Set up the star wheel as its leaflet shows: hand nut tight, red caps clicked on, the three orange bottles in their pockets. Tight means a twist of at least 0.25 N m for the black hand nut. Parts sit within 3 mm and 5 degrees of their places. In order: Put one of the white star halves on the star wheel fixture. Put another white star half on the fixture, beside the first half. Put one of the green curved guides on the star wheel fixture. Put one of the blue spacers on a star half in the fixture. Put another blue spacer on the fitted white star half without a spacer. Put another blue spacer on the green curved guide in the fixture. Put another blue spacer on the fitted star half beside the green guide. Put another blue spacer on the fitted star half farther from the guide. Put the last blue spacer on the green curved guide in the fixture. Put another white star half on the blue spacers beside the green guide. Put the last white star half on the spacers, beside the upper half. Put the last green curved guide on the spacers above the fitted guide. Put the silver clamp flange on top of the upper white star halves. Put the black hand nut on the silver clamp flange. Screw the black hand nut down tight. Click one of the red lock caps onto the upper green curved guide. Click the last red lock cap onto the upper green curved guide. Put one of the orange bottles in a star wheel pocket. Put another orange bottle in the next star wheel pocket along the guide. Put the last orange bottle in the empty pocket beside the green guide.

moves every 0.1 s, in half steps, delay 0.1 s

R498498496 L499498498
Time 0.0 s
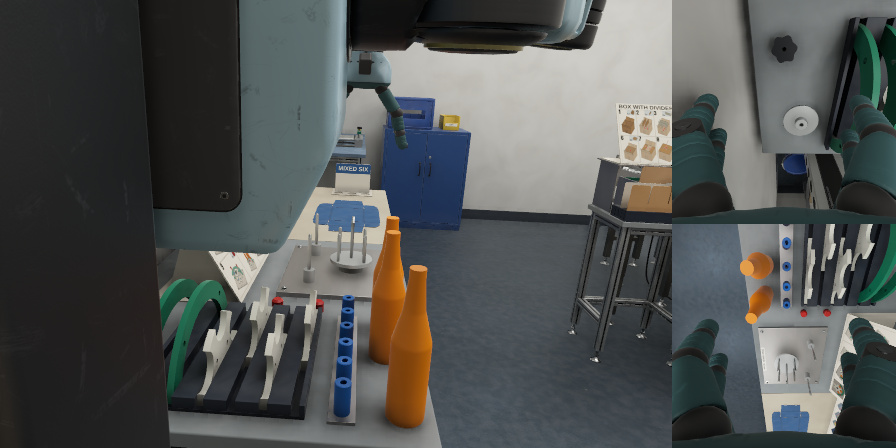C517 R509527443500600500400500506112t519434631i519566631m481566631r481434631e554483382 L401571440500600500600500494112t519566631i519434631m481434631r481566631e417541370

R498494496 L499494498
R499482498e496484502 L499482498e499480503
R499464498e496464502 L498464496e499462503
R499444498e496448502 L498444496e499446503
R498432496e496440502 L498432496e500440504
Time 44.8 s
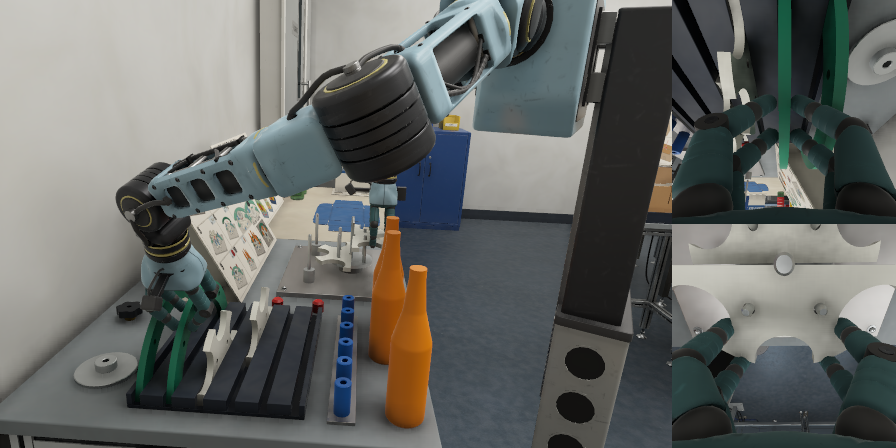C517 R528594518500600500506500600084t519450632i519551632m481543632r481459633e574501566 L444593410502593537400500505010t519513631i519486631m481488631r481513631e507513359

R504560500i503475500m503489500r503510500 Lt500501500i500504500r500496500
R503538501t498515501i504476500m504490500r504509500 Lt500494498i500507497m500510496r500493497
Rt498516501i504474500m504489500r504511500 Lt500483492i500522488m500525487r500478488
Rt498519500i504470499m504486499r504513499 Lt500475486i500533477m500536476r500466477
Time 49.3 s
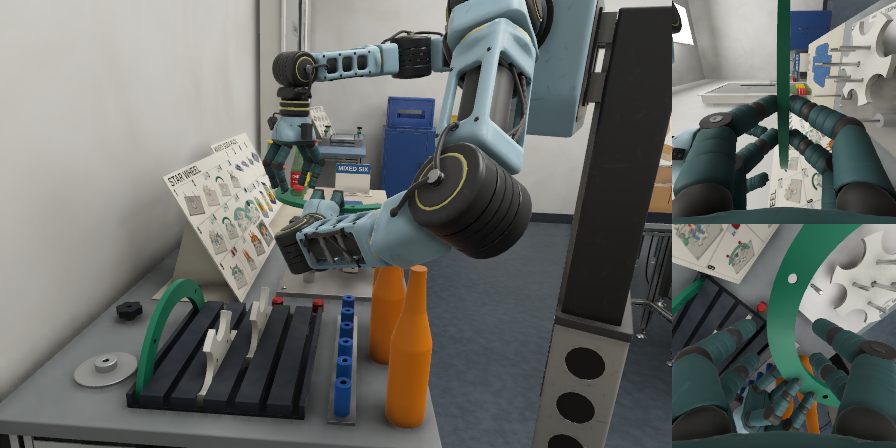C517 R478555484500600500578500563049t519468631i519533631m481533631r481467631e540489527 L498565469518498598500600502003t519509630i519490630m481490631r481510630e532533361

Le510510508
hold
hold
hold
R501510502499500498500
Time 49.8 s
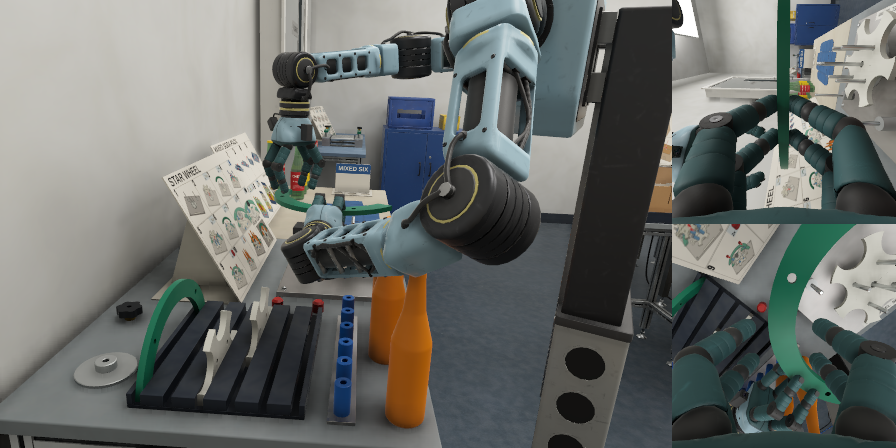C517 R478555484500600500578500563049t519468631i519533631m481533631r481467631e540489527 L498566470516496599501600504003t519509630i519490630m481490631r481510630e535535363

R499522503498502496500
R499538503
R499548503501502497500t500506500i500494500m500494500r500506500
R501548502t500512500i500488500m500488500r500512500
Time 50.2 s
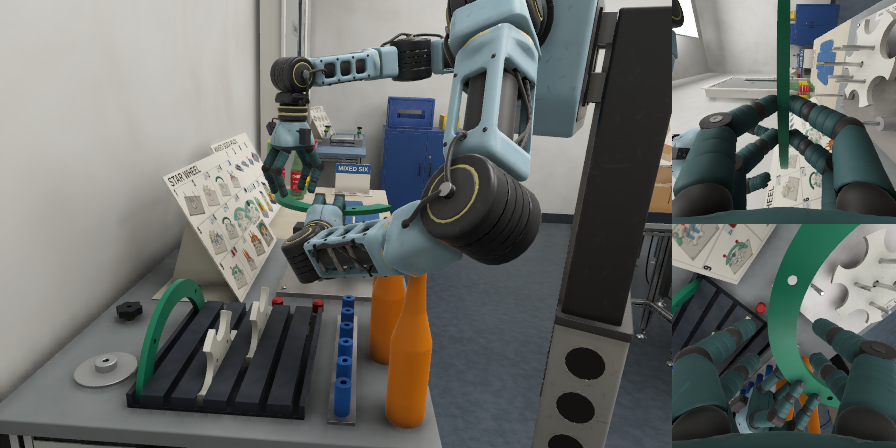C517 R477558484502600499578499562049t519468631i519533631m481533631r481467631e540491526 L498566470516496599501600504003t519509630i519490630m481490631r481510630e535535363

R503540501r500512500
R504524500500500500500t500510500i500489500m500489500r500511500
R504512500t500506498i500490497m500490497r500511497
Rt500515494i500476490m500476490r500523490
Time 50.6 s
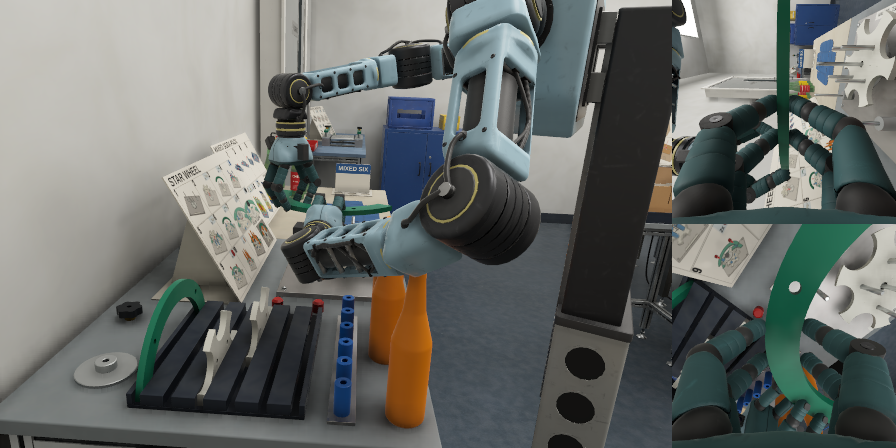C517 R477565484503600500579498562028t519478631i519523631m481524631r481478631e540495523 L498566470516496599501600504003t519509630i519490630m481491631r481510630e535535363

Rt500524488i500464480m500463480r500535480
Rt500525488i500463479m500463479r500536479
Rt500524489m500463480
Rr500535480
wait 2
R503498501 L503496501t500488495i500520490m500521489r500481490
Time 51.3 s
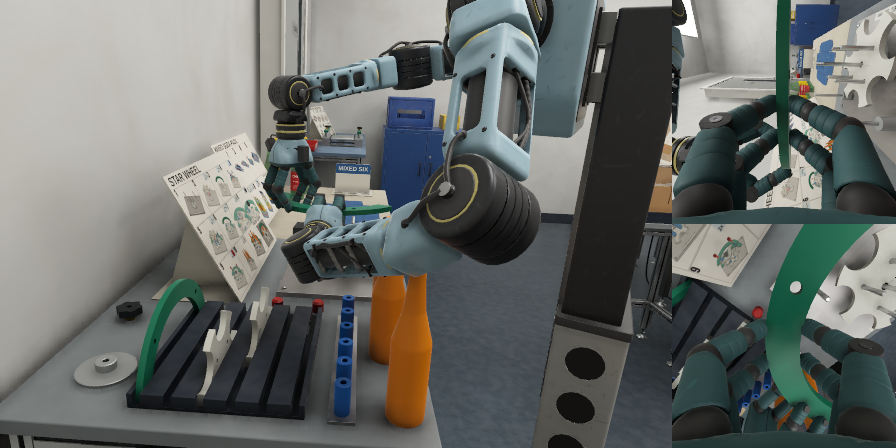C517 R477566484503600500578498562024t519481630i519521630m481522630r481480630e540495523 L498566469516496599501600504003t519509629i519490630m481491631r481510630e535535363

R503496501 L503494501t499500500i500501500m500499500r500500501
R503494501 L503492501t500502500i500498500m500498500r500502500
R504494500 L502492499t500504500i500496500m500496500r500504500
R504494500 L501494488t500508500i500493499m500491499r500507499
L498498472t500510501i500492500r500508500e512496492
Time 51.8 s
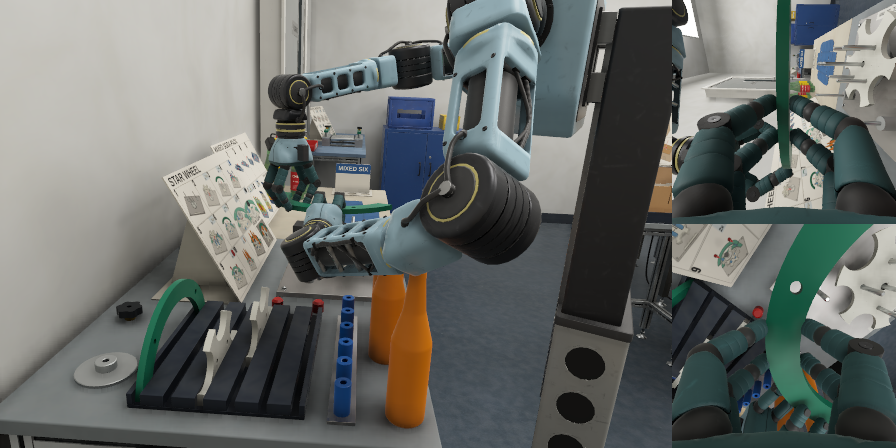C517 R477565484503600500578498562024t519481630i519521630m481522630r481480630e540495523 L498566469516496599501600504008t519512630i519487631m481488631r481513631e535535363

L494502448498500501500t500509501i500495500r500507500e522490485
R503498501 L490506425496498500500t500503500m500497500r500503500
R504500509500506500500 L494510415487494501500
R505504520500512500500 L498514415480488500500t500505500i500493500m500494500r500505500
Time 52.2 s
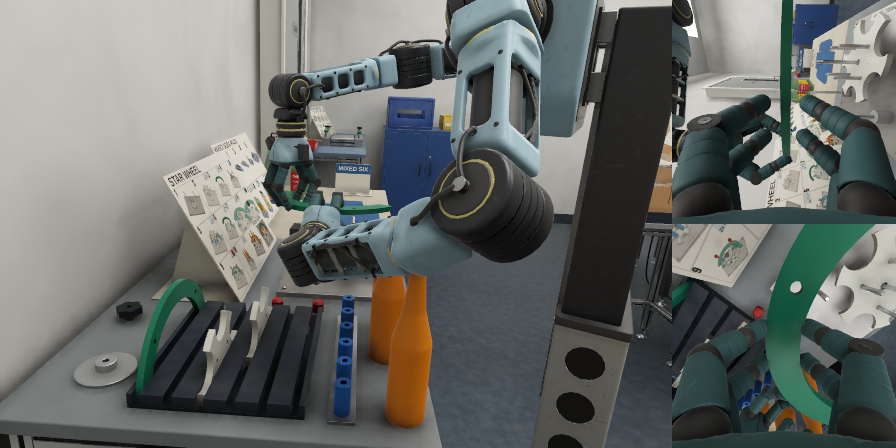C517 R477565484503600500579498562024t519481630i519521630m481522630r481480630e540494524 L497566462516497599501600503025t519521631i519481631m481480631r481521631e538533360

R509510538501524502500 L502518422470484501500
R510516555501534502500 L505522429463480502500i500494500
R511522567503544501500 L507524435459478501500e534434449
R511524576502548499500 L510526436459478501500e537436456
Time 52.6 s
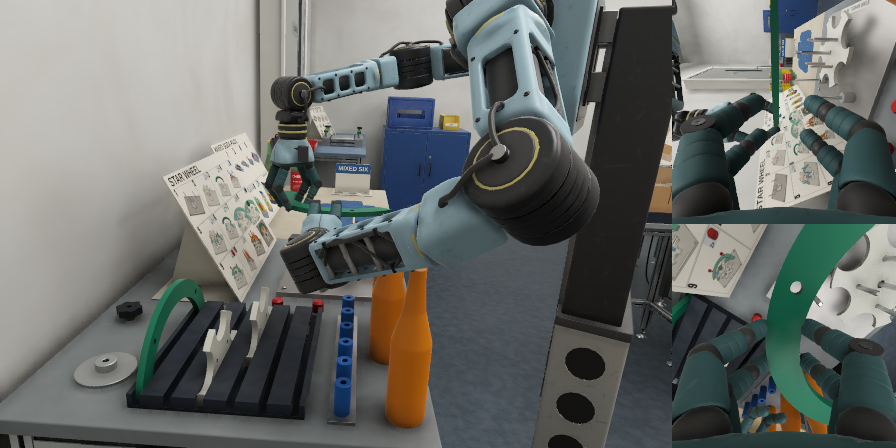C517 R478567489502600500585498553024t519481630i519521630m481522630r481480630e541495528 L496569449508512599501599488035t519526631i519475631m481475631r481525631e543524352

R512524578502550499500 L510526436456478500500r500501500
R512524578503550501500 L508526437456478500500e530432464
R511524576503550501500 L508526437458476500500e531438472
R511524576503550501500 L508524437459476497500e554462488
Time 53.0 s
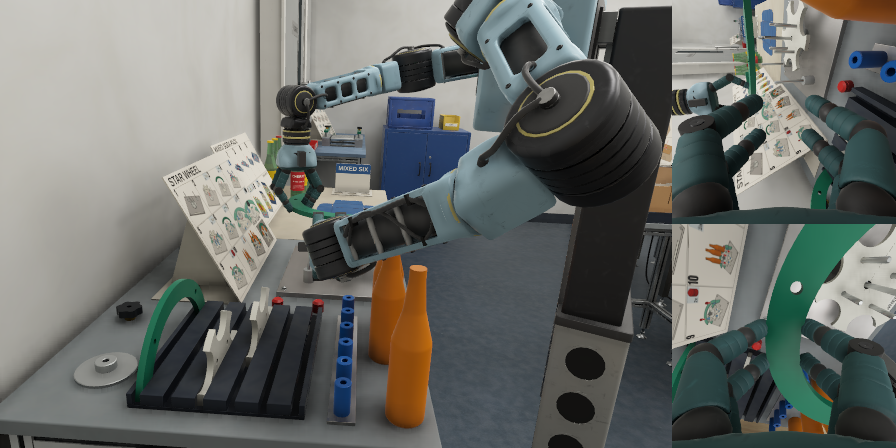C517 R479571501502600500596498528024t519481630i519521630m481522630r481480630e544497535 L497574438496536593504593464036t519526631i519474631m481474631r481526631e548513344

R512524578502550499500 L508524437458476495500e580490507
R512524578504550498500 L506524438458478491500e596512522
R513524580504550498500 L506526436457476489500e594522532
R512524578504550498500 L506528436457476489500e579522534
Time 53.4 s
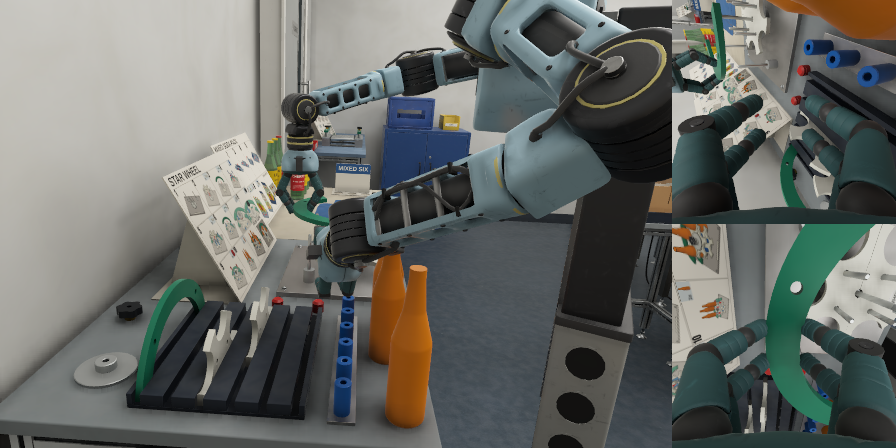C517 R480575514502600501600498499024t519481630i519521630m481522630r481480630e547498540 L498579427486556581512583445036t519526631i519474631m481474631r481526631e560509344

R511524576502548499500 L505530434456476490500e565518532
R509524571502546499500 L506530436456476490500e550514528
R507518558503536501500 L504528437457476487500e541518527
R506512541503526501500 L506528438458476484500e534524531
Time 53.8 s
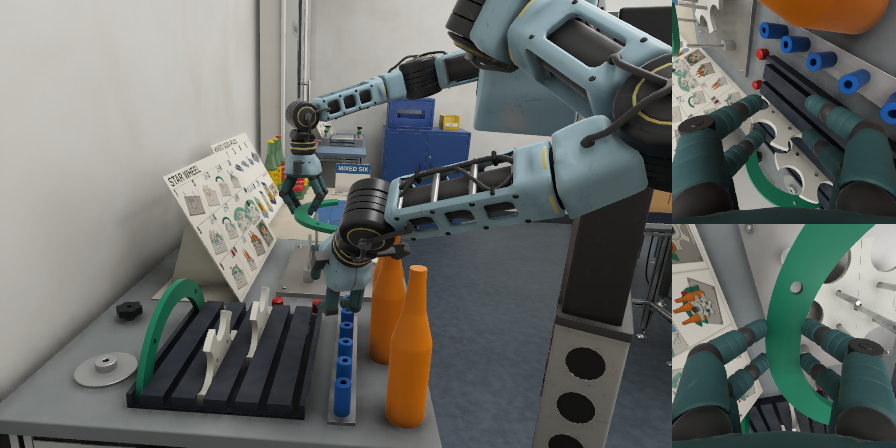C517 R481579527504600502596497472024t519481630i519521630m481522630r481480630e550500544 L499584416480575563525566429036t519526631i519474631m481474631r481526631e572511349

R506506523 L504528437459476484500e527534534
R505502511502508499500 L506528436459476482500e521540536
L504528437459476479500e515552542
L504530437460476476500e509560549
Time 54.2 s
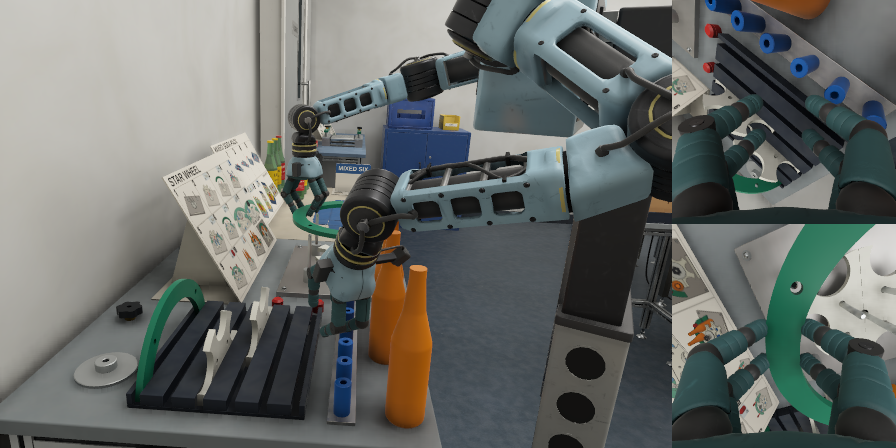C517 R482581532504600503592498461024t519481630i519521630m481522630r481480630e551501545 L499589406481589542540546421036t519526631i519474631m481474631r481526631e577516354

Rt500522490i500463478m500463479 L505530438462474476500e498560547
L505530440462476476500e484548532
L506528442462476476500
L505528445465478477500
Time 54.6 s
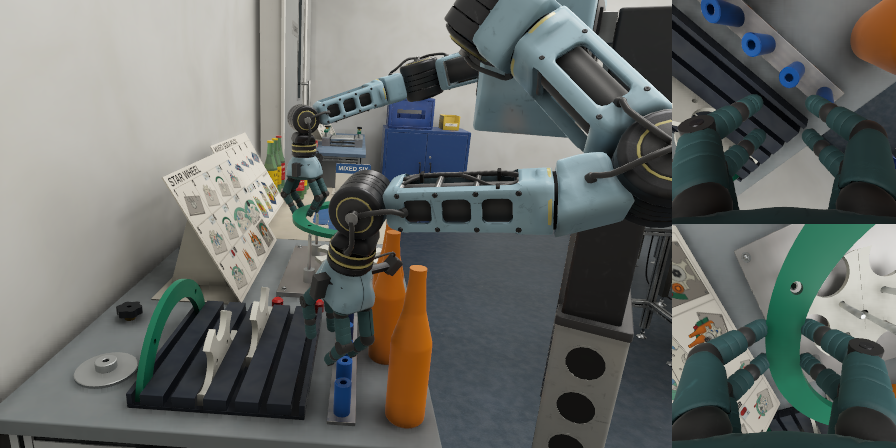C517 R482581532504600503592497460024t519481630i519521630m481522630r481480630e550501544 L500594394489597520555523420036t519526631i519474631m481474631r481526631e578524361

L503522454471482480500
L502516466478488486500
L502508481
hold
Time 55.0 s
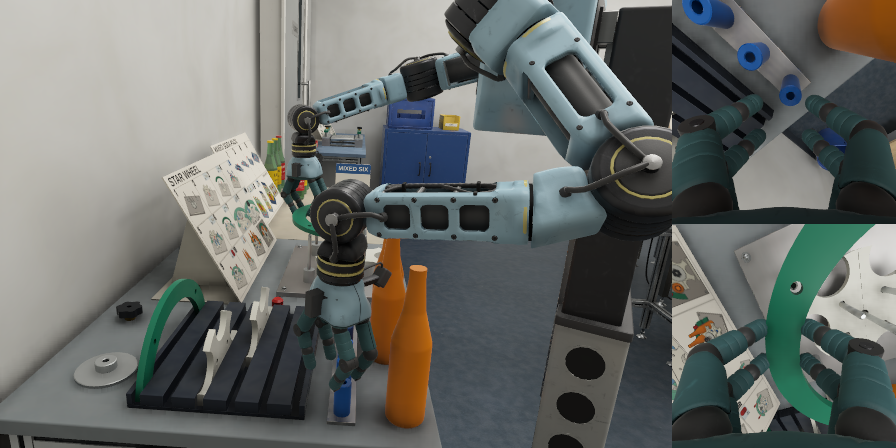C517 R482581532504600503592497460024t519481630i519521630m481522630r481480630e550501544 L500598386499600503565503424036t519526631i519474631m481474631r481526631e572527361

L504500498497498499500
hold
L503498501
hold
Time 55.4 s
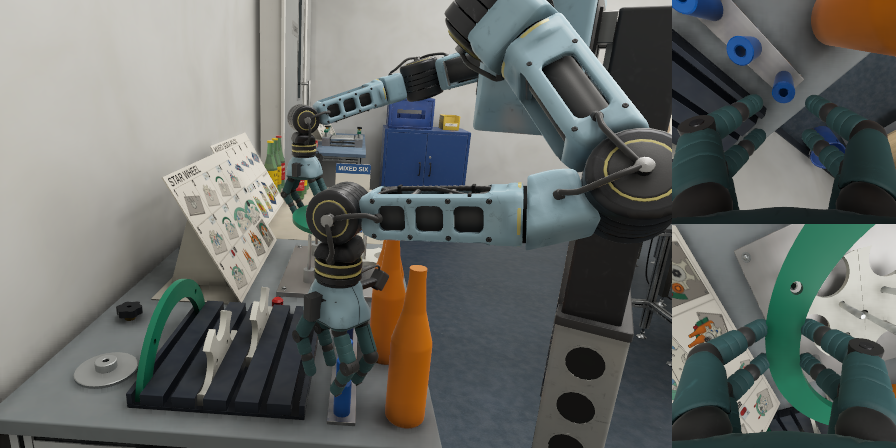C517 R482581532504600503592497460024t519481630i519521630m481522630r481480630e550501544 L500598385500600500566500425036t519526631i519474631m481474631r481526631e571528361

hold
hold
R502498499
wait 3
R504502500498498501500 L503508501
R504506500 L503518501
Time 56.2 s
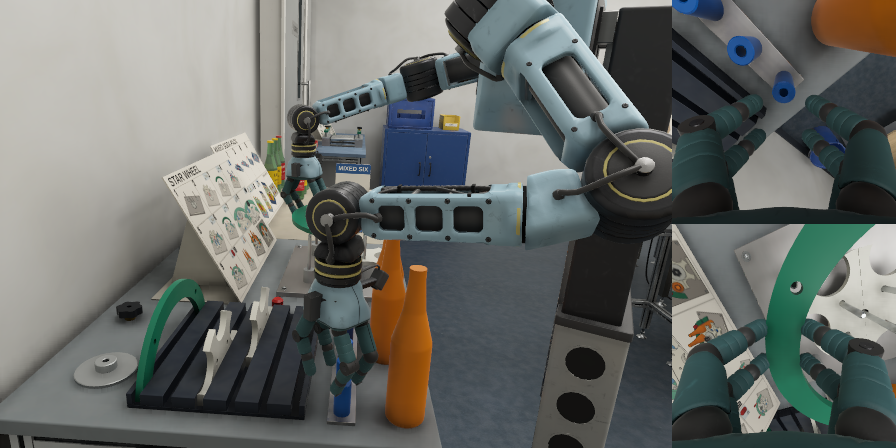C517 R481581532504600503592497460024t519481630i519521630m481522630r481480630e550501544 L500598385500600500566500425036t519526631i519474631m481474631r481526631e571528361

R504514500498498501500 L503530503
R503520501498498501500 L505536502t500495500i500506500m500505500r500494500
R503528501 L505534502t500497500i500503500m500503500r500496500
R503536501 L503528501t500489497i500517495m500516495r500483495
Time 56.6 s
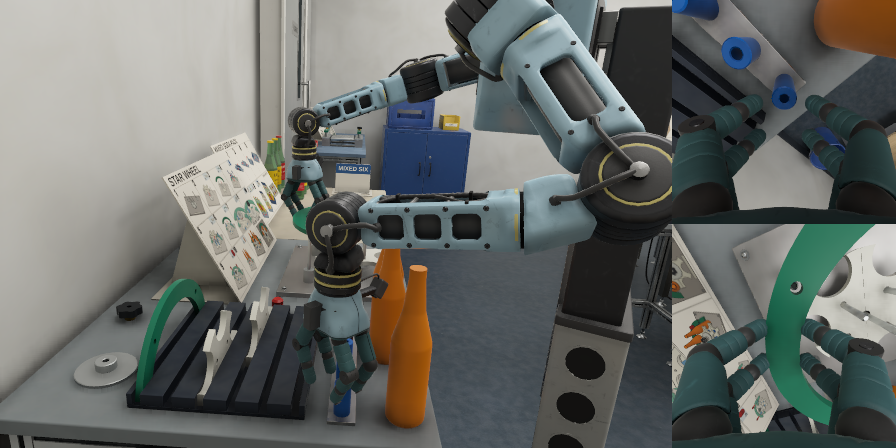C517 R482583532504600502592497461024t519481630i519521630m481522630r481480630e550502544 L500602385501600500566499425035t519526631i519474631m481475631r481525631e571529362

R503552501 L503518501t500496500i500505500m500504500r500495500
R502566499 Lt500497501m500503501r500496501
R502576499 Lt500503501i500496501m500500502r500500502
R502578499 L502500499i500497501
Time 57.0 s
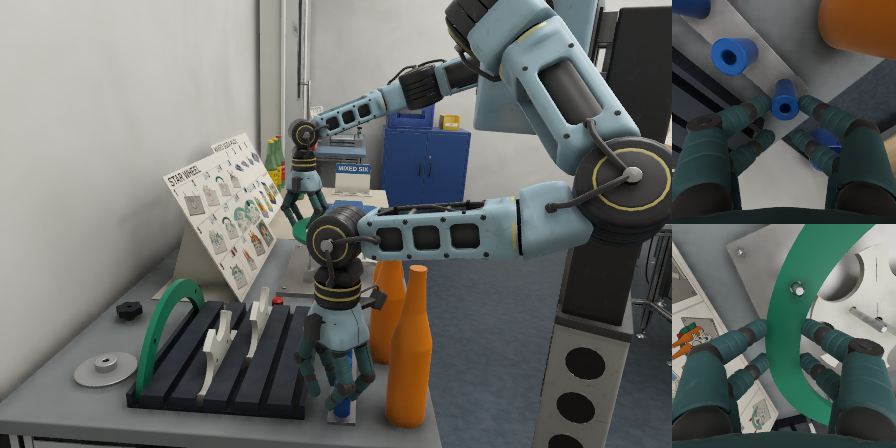C517 R482591532504600502592497461024t519481630i519521630m481522630r481480630e550506539 L500606385500600500566500425022t519520631i519481630m481483630r481516630e570530362

R502568499 Lt500493498i500509498m500508498r500492497
R503554501 Lt500482494i500525490m500522490r500477489
R504532500 Lt500497501i500503501m500501501r500500501
Lt500495498i500510496m500506498r500494498
